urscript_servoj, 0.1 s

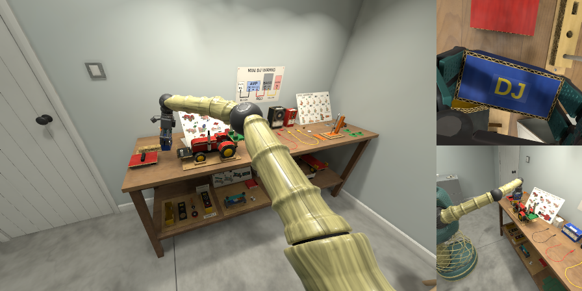R joints 108 10 66 50 126 77 -45, 987 17 128, 4 21 -98, 98 -18 0, 102. Torso joints 477. Base. Head -19 30. Camera 136 -30 550, 82 -28 -51, -33 -95 0
servoj([1.8866, 0.1792, 1.1459, 0.8795, 2.1908, 1.3506, -0.7918])
rq_move(22)
set_torso([0.477])
set_base([0.000, 0.000, 0.0000])
set_head([-0.3313, 0.5309])

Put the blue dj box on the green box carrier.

servoj([1.9086, 0.2009, 1.1545, 0.8896, 2.1940, 1.3758, -0.8061])
rq_move(28)
set_base([0.000, 0.000, 0.0002])
set_head([-0.3292, 0.5313])
